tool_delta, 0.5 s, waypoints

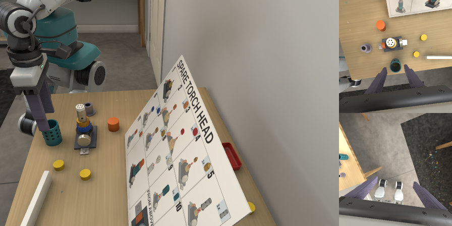R -673 268 692, 0 100 0, -95 0 32, 128. L -301 458 522, 0 100 0, 17 0 -98, 62. Base. Camera 547, 4 63 78, 100 -6 0

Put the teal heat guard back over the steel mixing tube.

R500500500 L502500539500500500500 B500500500
